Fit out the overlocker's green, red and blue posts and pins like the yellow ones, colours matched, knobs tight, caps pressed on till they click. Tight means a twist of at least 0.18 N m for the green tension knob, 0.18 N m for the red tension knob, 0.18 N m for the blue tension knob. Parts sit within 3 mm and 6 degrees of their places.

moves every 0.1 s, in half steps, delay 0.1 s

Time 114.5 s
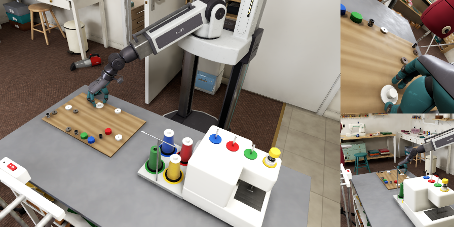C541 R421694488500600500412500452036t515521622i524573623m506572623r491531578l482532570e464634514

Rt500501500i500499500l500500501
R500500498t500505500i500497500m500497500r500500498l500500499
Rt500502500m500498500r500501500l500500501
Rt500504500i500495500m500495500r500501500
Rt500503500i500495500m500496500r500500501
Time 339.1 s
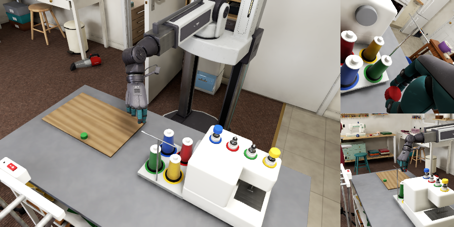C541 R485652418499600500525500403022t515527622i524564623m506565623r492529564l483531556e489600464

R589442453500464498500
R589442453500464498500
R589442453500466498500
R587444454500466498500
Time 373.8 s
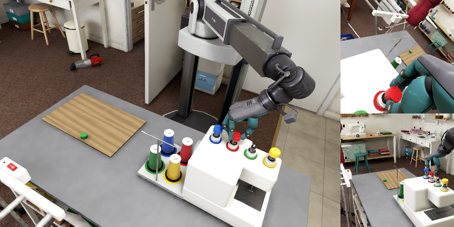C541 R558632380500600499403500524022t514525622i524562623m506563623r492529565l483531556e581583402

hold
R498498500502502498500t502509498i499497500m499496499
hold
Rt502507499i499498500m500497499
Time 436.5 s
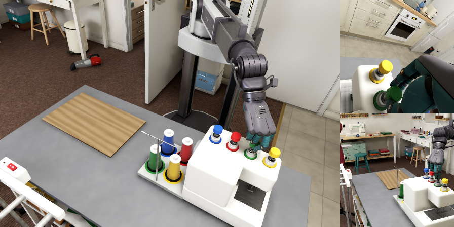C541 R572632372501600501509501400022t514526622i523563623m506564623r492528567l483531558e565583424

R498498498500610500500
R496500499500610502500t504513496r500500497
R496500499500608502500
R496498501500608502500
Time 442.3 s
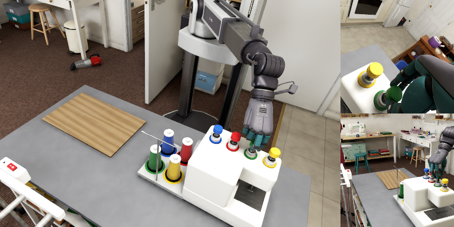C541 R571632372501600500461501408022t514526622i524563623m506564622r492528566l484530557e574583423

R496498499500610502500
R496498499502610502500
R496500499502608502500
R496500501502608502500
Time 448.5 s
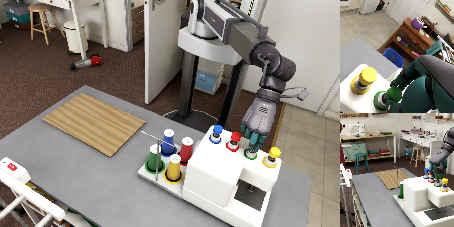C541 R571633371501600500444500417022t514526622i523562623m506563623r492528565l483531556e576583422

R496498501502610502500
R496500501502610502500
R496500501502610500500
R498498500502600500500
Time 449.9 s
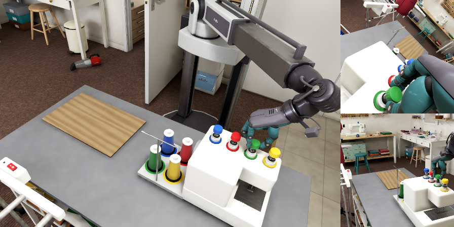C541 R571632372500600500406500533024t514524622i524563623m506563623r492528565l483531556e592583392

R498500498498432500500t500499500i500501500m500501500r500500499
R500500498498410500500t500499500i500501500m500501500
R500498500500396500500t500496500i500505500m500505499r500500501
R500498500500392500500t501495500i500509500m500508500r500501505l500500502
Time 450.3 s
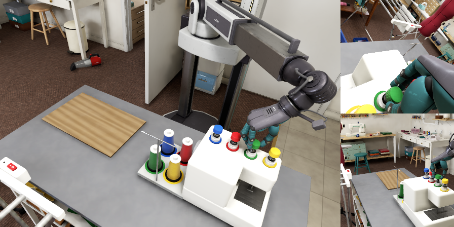C541 R571633371500600500402500481027t514523622i523564623m506565623r492528565l483531556e590583407

R500498500498392500500t501497500m500507500r500501506l500500509
R500500500496392501500t501500500l500499509
R500500500498390498500t500502500r499501504l499501510
R498500500498390498500t500503500r499501503
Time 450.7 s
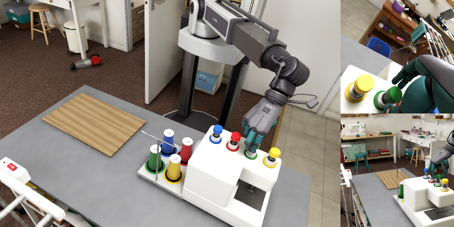C541 R571633371500600501445500417038t515520622i523573623m506573623r492529572l483530564e577583422

R498498500498392498500r499501503
R498498502498392498500r500501503
R498498500498392498500r500501503l501501502
R498500500500392498500m501500500l501501502
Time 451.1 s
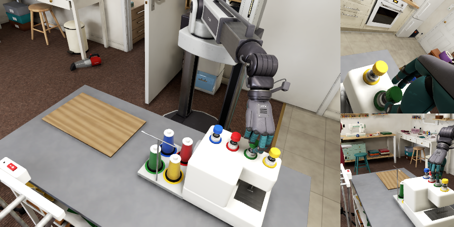C541 R572633372499600501511501401036t515522622i523573623m506573623r491531576l481531569e564583423

R498500500500392498500i501499500
R498500502500392498500
R498500502502400498500
R496500501502416498500
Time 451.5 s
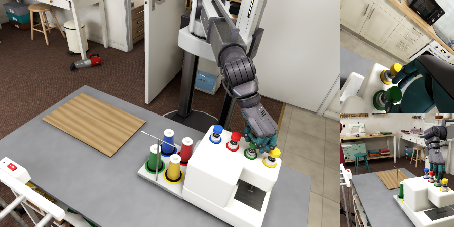C541 R572633372499600499583500445035t515522622i524572623m507573623r491532578l482532570e547583408

R498498500502442498500
hold
R498500502502494500500
R496500501
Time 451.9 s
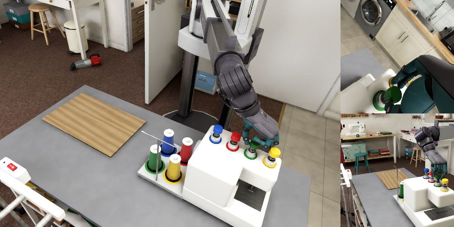C541 R572632372500600499597500475035t515522622i524572623m507573623r491532578l482532570e545583401

hold
Rt500504500i500496500m500496500
Rt500505500i500494500m500494500
Rt500505500i500494500m500494500
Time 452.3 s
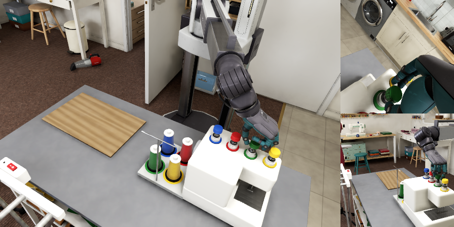C541 R572633372500600500597500475031t515524622i524570623m507571623r491532578l482532570e545583401

Rt501500500i500494500m500494500
Rt500499500i500494500m500494500
Ri500494499m500494500
Rt500506499i499498500m499498499
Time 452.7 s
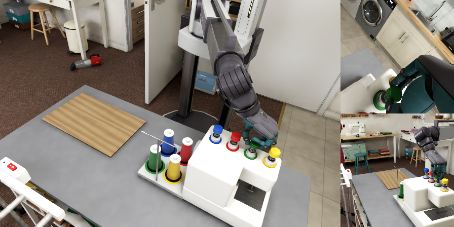C541 R572633372500600500597500475025t515524622i524564623m507564624r491532578l482532570e545583400

Rt501512497i499498499m499497498r500499497l501500498
Rt502516496i498496499m499495497r500499496l501499496
Rt502514496i499494498r500499496l502499496
R498498500500514500500i499492499m500494498r500499496l502499496
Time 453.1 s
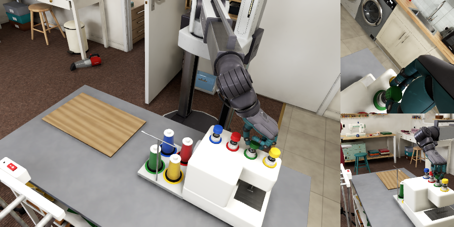C541 R572633372500600500597500475022t515527622i524564623m506564623r492531575l482532567e545583401

R500498500500538498500r500499496l502500496
R500498500500566498500r500499496l501499496
R498498498500590500500r500499496l501499496
R498498498500604500500i499494499r500499496l500499496
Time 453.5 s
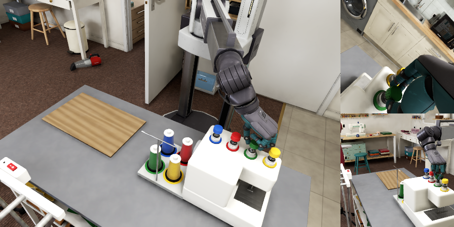C541 R572633372500600500583500444022t514527622i524563623m506564623r492530571l484530562e549583411

R498498498500608498500r500499496
R498498498498610498500r500499496
R498498498498610500500r500500496l501501499
R498498498500608500500
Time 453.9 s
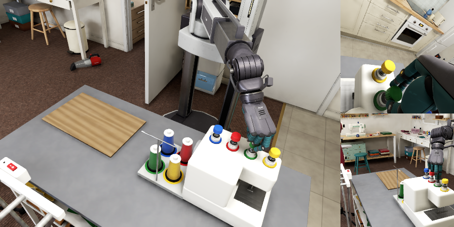C541 R572633372501600501519500402022t514526622i524563623m506564623r492528567l483530559e563584424

R498498498500608500500
R496498499500610502500r500500497l500501499
R496498499500610502500
R496500499500610502500
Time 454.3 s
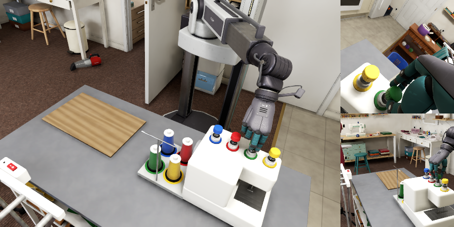C541 R571633372501600500444501417022t513526622i524563623m506564623r492529565l483531557e580583420

R496500499500610502500
R496498499502610500500
R496500501502610500500
R496500501502600502500
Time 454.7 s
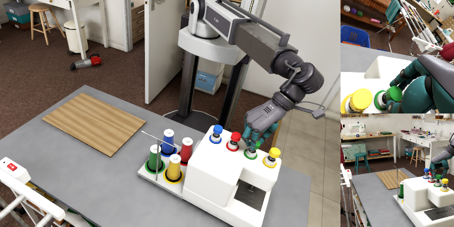C541 R571633372501600499404501472022t513526622i524563623m506563623r492529564l483531556e590583408

R496498501502584502500
R496498501502556500500t505514497
R496498499502528500500
hold
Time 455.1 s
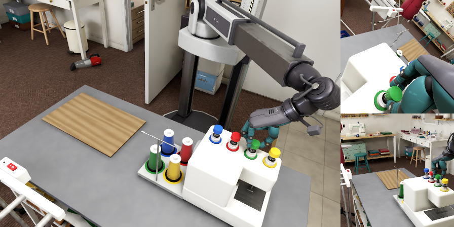C541 R571633372500600499405500531022t513526622i524563623m506563623r492529564l483531556e593583392

hold
R496500499502498500500t503510497i499495499m500496498
R496500499502494500500t501504499i500498499m500499499
R496500499500472500500t500499500i500501500m500501500r500500499
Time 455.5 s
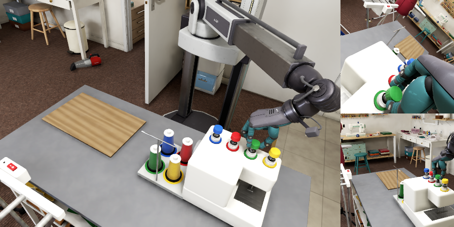C541 R571633372500600500406500533022t514526622i524563623m506563623r492529564l483531556e592583391

R498500498500446500500r500500499
R498500498500420500500i500501500m500501500r499500500
R500500498500402500500t500499500i500501500m500501500r499500500
R500498500498394500500t500497500i500503500m500503500r501500500
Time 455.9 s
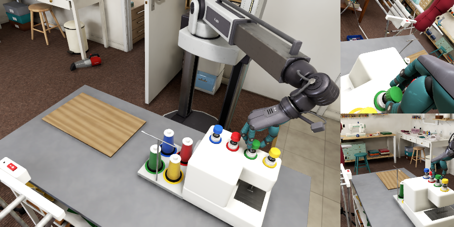C541 R571633371500600500401500490025t514524623i524564623m506565623r492529564l483531556e591583405

R500498500498392500500t500494499i500509500m500507500r500500503l500500502
R500498500498392500500i500510500m500507500r500501506l500500507
R500500500498390500500t501499500i500507500l499500510
R500500500498390498500t501503500i499501499l500499508
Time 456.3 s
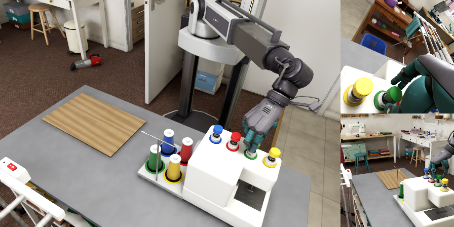C541 R571633371500600501437501422038t514519622i524573624m506572623r492529569l483531560e579584421

R498498500498392498500r499501503l500501506
R498498500498392498500r499501503l500502506
R498500502498392498500r499501503l500502504
R498500500500392498500r500501503
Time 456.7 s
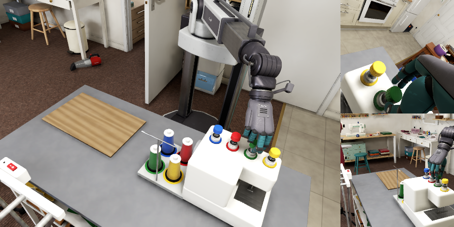C541 R572633372499600500511501401036t515522622i523572623m506573623r491531575l482532568e561584423

R498500500500392498500r500500502l501501502
R498500500500392498500r500500502
R496500503502394498500
R498498502502408498500
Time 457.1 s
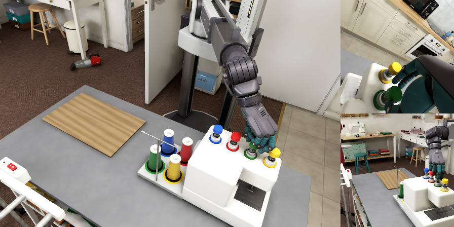C541 R572633372499600499571500430036t515522622i523572623m506573623r491531578l482532570e551584414

R498498500502430498500
R498498500502460498500
R498500500502484498500
hold
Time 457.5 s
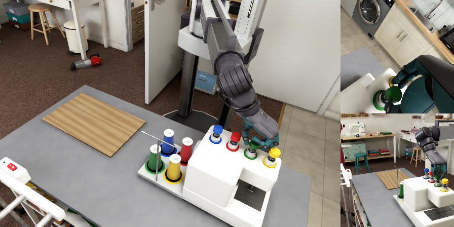C541 R572633372500600499597500475036t515522622i523572623m506573623r491531578l482533570e545584401

R498498500502500500500
R496498501
Rt500502500m500498500
Rt500505500i500496500m500495500
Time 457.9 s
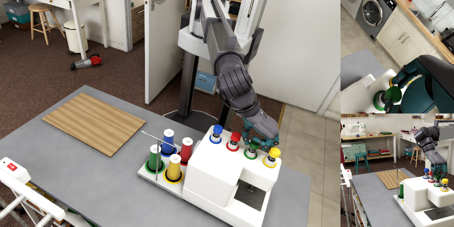C541 R572633372500600500597500476035t515522622i523572623m506573623r491531578l482533570e545583400

hold
Rt500505500i500496500m500495500
Rt500499500i500496500m500495500
Ri500496500m500495500
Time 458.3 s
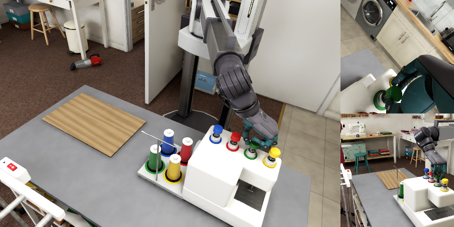C541 R572633372500600500597500476027t515526622i523568623m506567623r491531578l482533570e545583400

Ri500496500m500495500
Ri500496500m501500500
Ri500496500
Rt500503499i500499500m500497499
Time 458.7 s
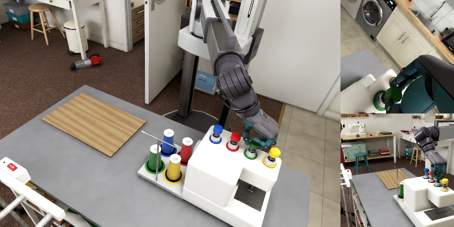C541 R572633372500600500597500476026t515524622i523564623m506565623r491531578l482533570e545583400

Rt501508498i500497499m500494498r500499498l501500499
Rt501510498i499496499m499493498r500499496l501499496
R498500500500504500500l502499496
R498500500500526500500i499495499r500499496l502499496
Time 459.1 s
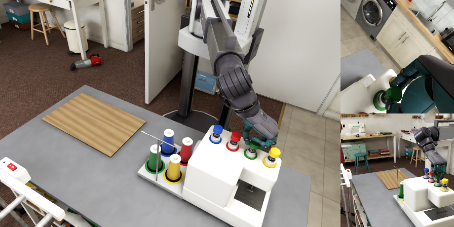C541 R572633372500600500597500476023t515526622i524564623m506564623r492531576l482532568e545584401

R498500500500554500500r500499496l502500496
R498498498500580500500r500499496l501499496
R498498498500598500500t501510498m500494498r500499496l501499496
R498500498500606498500t501511497i499494499m500493498r500499496l500499496
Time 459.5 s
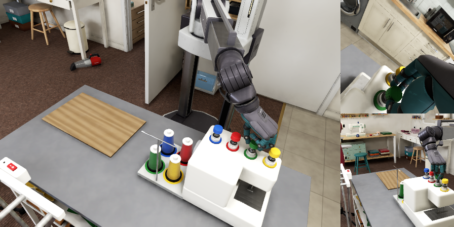C541 R572633372500600501577501437023t515526622i524564623m506563623r492529572l483531563e550583413

R498498498498608498500t502512497r500499496
R498498498498610500500m500493497r500499496l500500498
R498500498498610500500r500500496l501501498
R498500498500608500500r500500496
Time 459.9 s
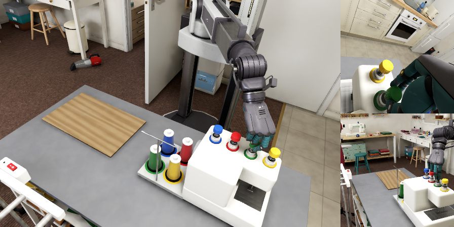C541 R572633372501600501509501400022t514526622i523563623m506563623r492528568l483530559e565584424

R498500498500608500500
R496500499500610502500
R496500499500610502500
R496500499500610502500r500500497
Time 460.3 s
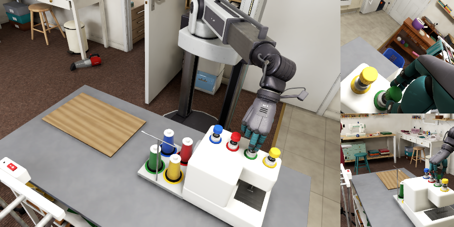C541 R571633371501600500444501417022t514526622i523563623m506563623r492528566l484531557e578584421

R496500501500610500500
R496500501502610500500
R496500501502606500500
R496500501502592502500
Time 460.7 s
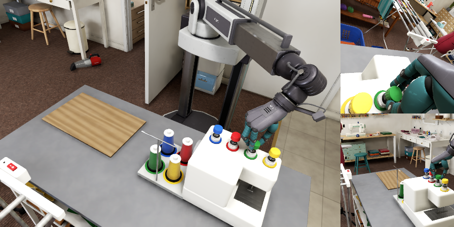C541 R571633372501600499400501491022t514526622i523563623m506563623r492528565l484531557e592583401

R496500501502572502500
R498500498504542499500
hold
hold
